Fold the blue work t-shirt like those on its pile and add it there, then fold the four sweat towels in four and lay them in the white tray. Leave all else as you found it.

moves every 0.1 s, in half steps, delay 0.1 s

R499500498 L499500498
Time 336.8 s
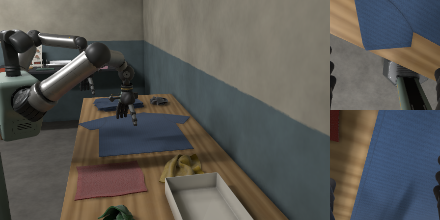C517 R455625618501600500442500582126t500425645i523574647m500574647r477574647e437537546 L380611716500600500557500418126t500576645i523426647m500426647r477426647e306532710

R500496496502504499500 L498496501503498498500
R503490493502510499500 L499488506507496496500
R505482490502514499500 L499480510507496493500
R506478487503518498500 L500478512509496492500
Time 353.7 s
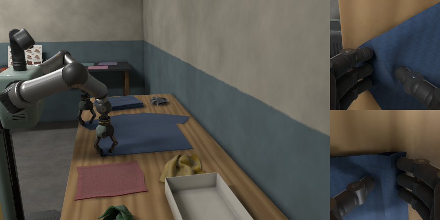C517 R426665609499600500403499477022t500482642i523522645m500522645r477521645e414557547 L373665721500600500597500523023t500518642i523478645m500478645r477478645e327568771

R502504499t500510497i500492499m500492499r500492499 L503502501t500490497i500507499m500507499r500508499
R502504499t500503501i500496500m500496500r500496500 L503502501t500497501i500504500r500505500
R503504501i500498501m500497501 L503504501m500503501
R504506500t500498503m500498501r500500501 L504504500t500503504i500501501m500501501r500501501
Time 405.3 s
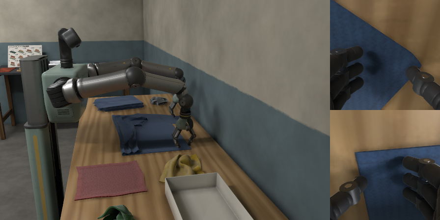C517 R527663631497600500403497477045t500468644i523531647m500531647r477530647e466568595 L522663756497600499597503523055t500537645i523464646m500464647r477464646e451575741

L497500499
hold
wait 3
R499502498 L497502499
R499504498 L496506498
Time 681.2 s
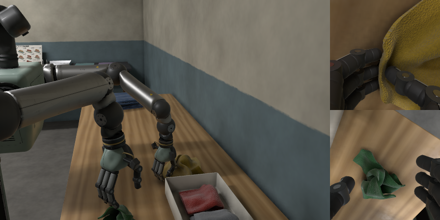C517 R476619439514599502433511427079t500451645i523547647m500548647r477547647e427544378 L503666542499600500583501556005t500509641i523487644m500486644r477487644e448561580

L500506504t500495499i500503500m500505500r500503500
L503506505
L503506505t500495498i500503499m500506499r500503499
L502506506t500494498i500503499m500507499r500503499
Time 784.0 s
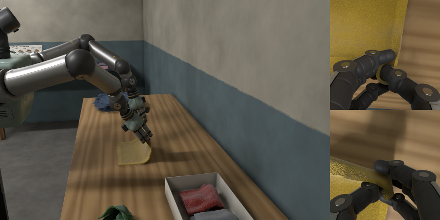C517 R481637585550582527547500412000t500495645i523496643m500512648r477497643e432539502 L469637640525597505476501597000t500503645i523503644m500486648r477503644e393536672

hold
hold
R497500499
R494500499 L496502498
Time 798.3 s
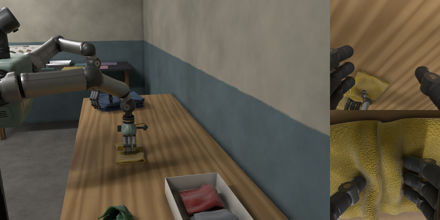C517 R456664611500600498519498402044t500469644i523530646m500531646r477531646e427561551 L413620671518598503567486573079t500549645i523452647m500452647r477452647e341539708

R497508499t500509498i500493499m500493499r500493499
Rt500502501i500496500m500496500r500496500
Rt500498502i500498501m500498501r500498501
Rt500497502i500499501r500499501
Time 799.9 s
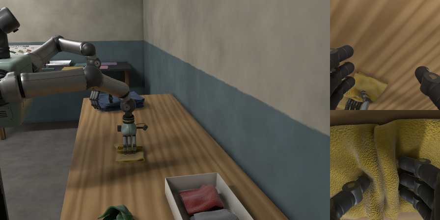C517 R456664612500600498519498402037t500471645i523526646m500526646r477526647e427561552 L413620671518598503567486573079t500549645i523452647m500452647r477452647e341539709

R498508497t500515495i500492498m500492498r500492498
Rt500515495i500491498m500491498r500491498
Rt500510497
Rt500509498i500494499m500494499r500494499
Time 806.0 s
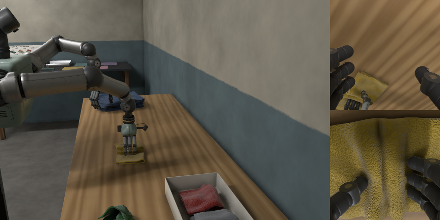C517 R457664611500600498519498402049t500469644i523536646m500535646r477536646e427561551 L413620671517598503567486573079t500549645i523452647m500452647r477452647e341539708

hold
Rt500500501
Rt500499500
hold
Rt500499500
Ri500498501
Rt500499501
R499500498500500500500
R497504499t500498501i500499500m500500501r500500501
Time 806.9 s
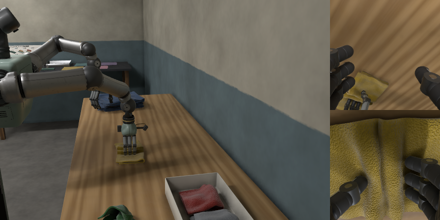C517 R457664611500600498519498402047t500468644i523533647m500533646r477534646e427561551 L413620671518598503567486573079t500549645i523452647m500452647r477452647e341539708

R496508500t500496501i500501500m500502501r500501501
Rt500495500i500502500m500503500r500502500
Ri500502500r500502500
Rt500495500i500502500
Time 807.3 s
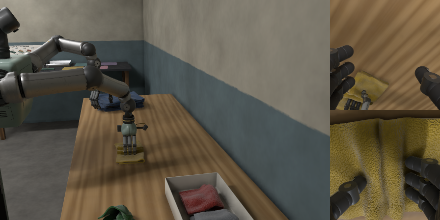C517 R457664611501600498519498402050t500466645i523534647m500534646r477534647e427561552 L413620671518598503567486573079t500549645i523452647m500452647r477452647e341539709

Rt500495500i500502500m500502500
Rm500502501
Rt500495500i500503500m500504501r500503500
Rt500494500i500505500m500505500r500505500
Rt500494500m500506500
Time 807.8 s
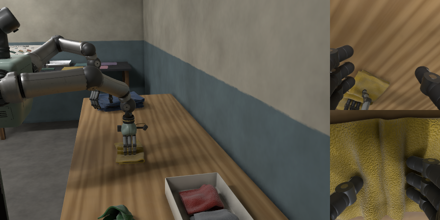C517 R456664612501600498519498402056t500462644i523536646m500536647r477536646e427561552 L413620671518598503567486573079t500549645i523452647m500452647r477452647e341539709

Ri500504500r500504500
Rt500494501i500505501m500506501r500505501
Rt500494501i500505501m500506501r500505501
Rt500494500i500506500m500506500r500505500
Rt500493500i500506500m500507500r500506500
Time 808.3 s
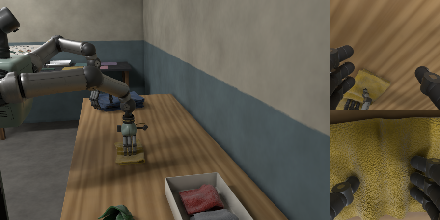C517 R456664612501600498519498402067t500457645i523541647m500541647r477541647e427561552 L413620671518598503567486573079t500549645i523452647m500452647r477452647e341539709

Rt500493500i500507500m500507500r500506500
Rt500493500i500507500m500507500r500506500
Rt500493500i500507500m500507500r500506500
Rt500493500i500506499m500507499r500506499
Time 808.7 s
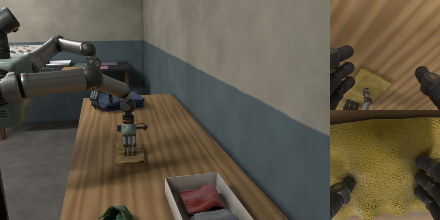C517 R456664612501600498519498402078t500451645i523547647m500547647r477547647e427561552 L413620671518598503567486573079t500549645i523452647m500452647r477452647e341539708

Rt500492500i500506499m500507499r500506499
Ri500506499m500506499r500506499
Rt500492500i500506500m500506500r500505500
Rt500491499i500506500m500505500r500506500
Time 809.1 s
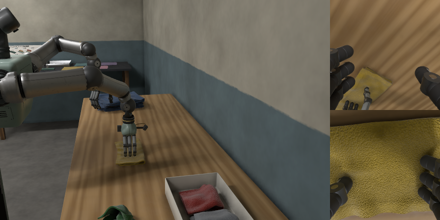C517 R456664612501600498519498402088t500447645i523552646m500553646r477552646e427561551 L413620671518598503567486573079t500549645i523452647m500452647r477452647e341539708

R498504497r500504500
Ri500503500m500502500
R496502498i500502500m500501500r500501500
R497498499t500502501i500498501m500498501r500498501
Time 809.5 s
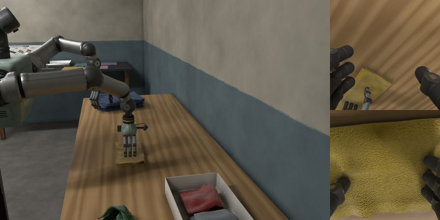C517 R456664611501600498519498402094t500445645i523556646m500556646r477556646e427561551 L413620671518598503567486573079t500549645i523452647m500452647r477452647e341539708

R497494499t500510501i500494501m500494501r500494501
R496488498t500518500i500491501m500491501r500490501
R498486497t500520499i500490500m500490500r500490500
Rt500514499m500493500r500493500
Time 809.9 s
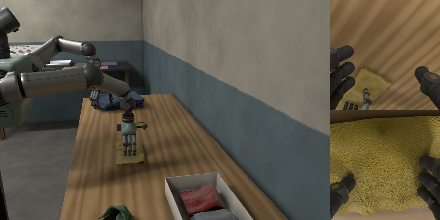C517 R456662611500600498519498402078t500455645i523550647m500550647r477549647e427560551 L413620671517598503567486573079t500549645i523452647m500452647r477452647e341539709

Rt500488500i500505500m500504500r500505500
Rt500484500i500507500r500507500
hold
hold
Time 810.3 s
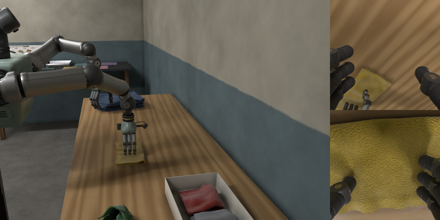C517 R456661611500600498519498402083t500450646i523551647m500551647r477551647e427559551 L413620671517598503567486573079t500549645i523452647m500452647r477452647e341539708

Rt500505499i500497499m500497499r500497499
Rt500510500i500493500m500493500r500493500
Rt500513500i500490500m500490500r500490500
Rt500509500i500489500m500489500r500489500
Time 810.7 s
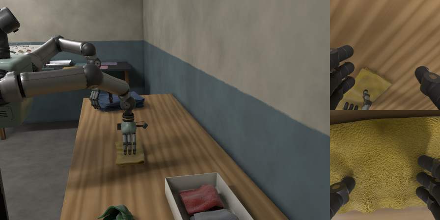C517 R456661611500600498519498402076t500453645i523548647m500547647r477548647e427559551 L413620671518598503567486573079t500549645i523452647m500452647r477452647e341539709

Ri500489500m500489500r500488500
Rt500503500i500495500m500495500r500495500
Rt500504500i500495500m500496500r500495500
Rt500501500i500499500m500499500r500499500
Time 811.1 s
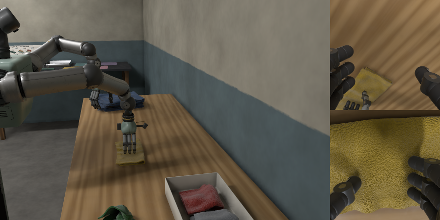C517 R456661611500600498519498402059t500460645i523537647m500537647r477537647e427559551 L413620671517598503567486573079t500549645i523452647m500452647r477452647e341539709

Rt500505499i500497499m500496499r500497499
Rt500501500i500498500m500498500r500499500
Rt500503500r500498500
Rt500501500r500500501
R498500501
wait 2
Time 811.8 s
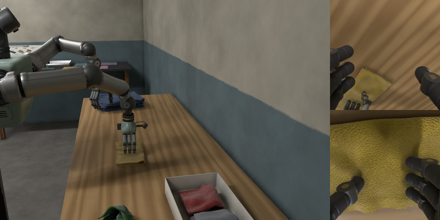C517 R456661612500600498519498402053t500464645i523534647m500534647r477535647e427559551 L413620671517598503567486573079t500549645i523452647m500452647r477452647e341539709

R499502498503500501500r500500499
hold
hold
hold
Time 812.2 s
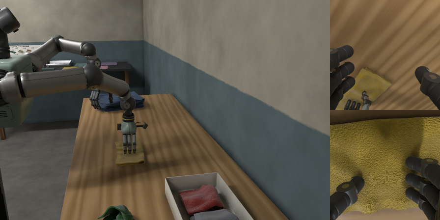C517 R456661612500600499519499402053t500464645i523534647m500534647r477535646e428559551 L413620671517598503567486573079t500549645i523452647m500452647r477452647e341539709

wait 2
R498504497
R498506497
R499508498
R499506498
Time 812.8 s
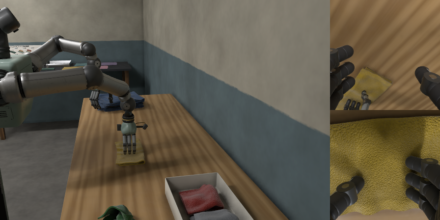C517 R456662612500600499519499402053t500464645i523534647m500534647r477535646e428560550 L413620671517598503567486573079t500549645i523452647m500452647r477452647e341539709

R497506499
R497508499
R499508498
hold
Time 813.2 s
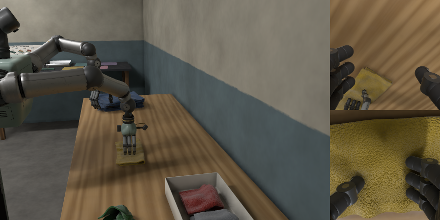C517 R456663612500600499519499402053t500464645i523534647m500534647r477535646e427561551 L413620671518598503567486573079t500549645i523452647m500452647r477452647e341539709

Rr500500501
R499506498i500501500
Rt500500501
hold
R498508497r500499500
Rt500499500m500500499
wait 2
Rt500501500i500499500
R499506498t500507499i500497500m500497501r500496500
Rt500514497i500493499m500494500r500493499
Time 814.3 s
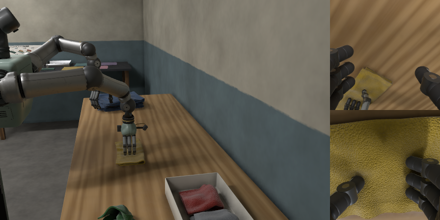C517 R456664612500600499519499402053t500464645i523534646m500534646r477534647e427561551 L413620671518598503567486573079t500549645i523452647m500452647r477452647e341539708

Rt500518496i500490499m500491499r500490498
Rt500516496i500490499m500490499r500490498
Rt500510498i500492499m500492499r500492499
R496506498i500494500m500494500r500494500
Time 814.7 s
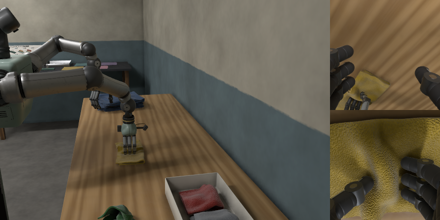C517 R456664612500600499519499402031t500479642i523527646m500527645r477526645e427561551 L413620671517598503567486573079t500549645i523452647m500452647r477452647e341539708

Rt500501501
R496506500t500498502m500498501r500498501
Rt500497502i500499501
Rt500497502m500500501r500500501
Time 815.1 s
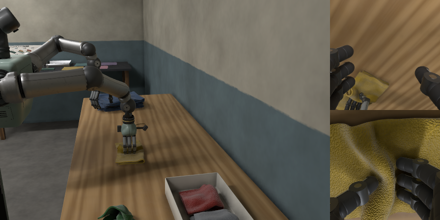C517 R456664612500600499519499402023t500482642i523522645m500523645r477522645e427561551 L413620671518598503567486573079t500549645i523452647m500452647r477452647e341539708

R497508499t500495502i500501501m500501501r500501501
Ri500500501m500500501
Rt500496502
R496506498t500499501i500498500m500498500r500498500
Rt500504500
Rt500511497i500495499m500494499r500494499
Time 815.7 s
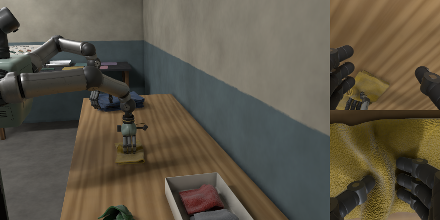C517 R456664612501600499519499402027t500478644i523522646m500523646r477522646e427561551 L413620671518598503567486573079t500549645i523452647m500452647r477452647e341539708

Rt500515495i500492498m500492498r500492498
Rt500514495i500492498m500491498r500492498
R497506499t500510496i500493498m500493498r500493498
R497506499t500508497i500494499m500493499r500494499
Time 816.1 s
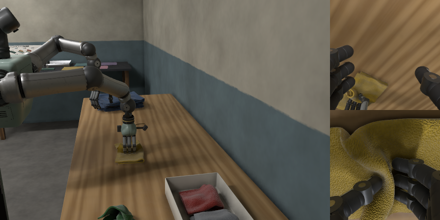C517 R456664612500600499519499402010t500489641i523516645m500517645r477516645e427561551 L413620671518598503567486573079t500549645i523452647m500452647r477452647e341539708

Rt500508497
R497506499i500496500
Rt500508497i500496499m500493498r500496499
R497508499t500509497i500496499r500495499
Ri500496499
Rm500492498
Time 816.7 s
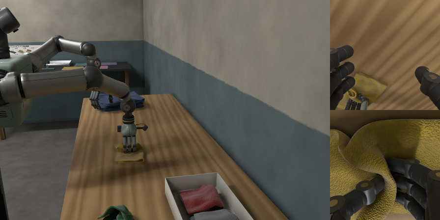C517 R456664612500600499519499402007t500491642i523512644m500516645r477512645e427561551 L413620671518598503567486573079t500549645i523452647m500452647r477452647e341539708

Rt500509496i500495499r500495499
R497506499
hold
Rm500491498
Rt500510496r500495498
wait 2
R497494499500500500500i500495499r500494499
R497488499
R497478499m500490497
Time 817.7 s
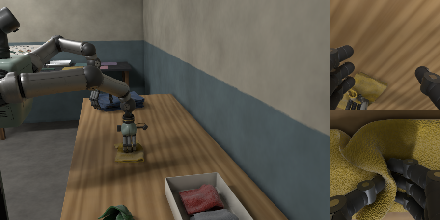C517 R456663612500600499519498402007t500491642i523511645m500516646r477511645e427560551 L413620671517598503567486573079t500549645i523452647m500452647r477452647e341539708

R498462497t500511495i500495499r500494498
R498446497500502500500
R498438497500506500500m500490497
R498422497502516499500i500495498
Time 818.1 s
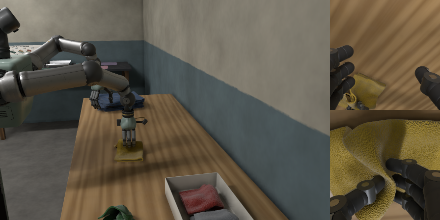C517 R456654612500600499518498402007t500491643i523510645m500515646r477510645e428555550 L413620671517598503567486573079t500549645i523452647m500452647r477452647e341539709

R497412495502524496500t500512495
R498416494502528496500
R497428492502530496500e494448483
R496446493503530498500m500489497r500494498e493454485
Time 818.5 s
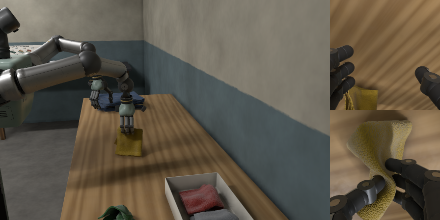C517 R456636611503600500499500400006t500491643i523509645m500515647r477510645e428545545 L413620671517598503567486573079t500549645i523452647m500452647r477452647e341539709

R496458491503530498500t500512494e494464487
R498466489502530499500i500495498e494472487
R498470489502530499500e497480488
R498474489502528499500e500486486
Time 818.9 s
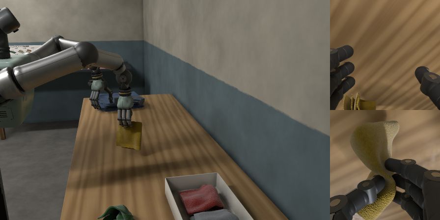C517 R455627609505600501477502403006t500491643i523509645m500515647r477509645e426536542 L413620671517598503567486573079t500549645i523452647m500452647r477452647e341540708

R499478487502528499500e499482487
R499480484502530499500m500488496e496478486
R500480486502530496500e497482485
R500482486502530496500e500490486
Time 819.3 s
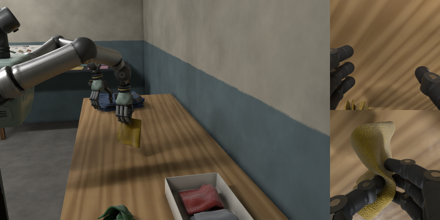C517 R455622607506600502456504410006t500491643i523508645m500515647r477508645e426532538 L413620671517598503567486573079t500549645i523452647m500452647r477452647e341539709

R499482484502530499500e497486485
R498484482502528499500e494480487
R501484483502530499500e497486485
R501484483502530499500e501492483
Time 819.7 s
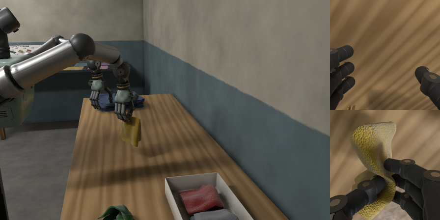C517 R456618604508600502437507423006t500491643i523508644m500515647r477508645e425528535 L413620671517598503567486573079t500549645i523452647m500452647r477452647e341539709

R501486480503530501500e503494479
R503486479503530501500t500512494e499488479
R502486477503530501500e495482482
R502484477503530498500e496484479
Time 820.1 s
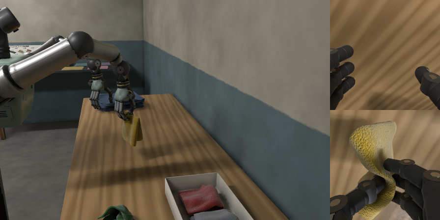C517 R456615600508600502421508439006t500492643i523507644m500515647r477508645e425526531 L413620671517598503567486573079t500549645i523452647m500452647r477452647e341539709

R501486476503528498500
R504488473503530501500
R506490472503530501500e499490479
R505492475502526499500i500497499e494482483
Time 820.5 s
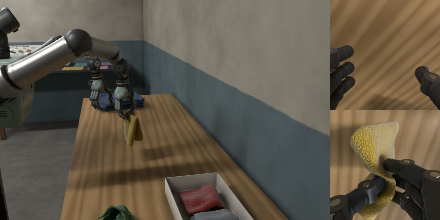C517 R457612595509600502409510459006t500492643i523507644m500515647r477508645e425524526 L413620671517598503567486573079t500549645i523452647m500452647r477452647e341539708

R502492477502522499500e495486484
R500494481503520501500r500495498
R502496484503516501500
R501498487500512500500
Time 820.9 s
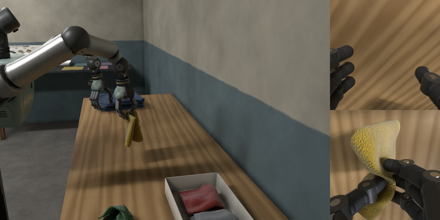C517 R458611591510599503404510474006t500492643i523507644m500515647r477508645e425522522 L413620671517598503567486573079t500549645i523452647m500452647r477452647e341539709

R501498490500508500500
hold
R498500497500502500500
hold
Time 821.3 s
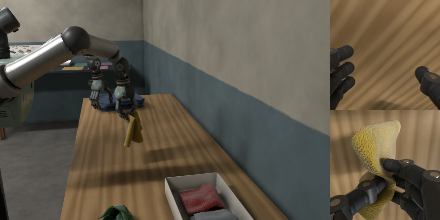C517 R459610589510599502403510479006t500492643i523507644m500515647r477507645e425522520 L413620671517598503567486573079t500549645i523452647m500452647r477452647e341539709

hold
hold
hold
hold
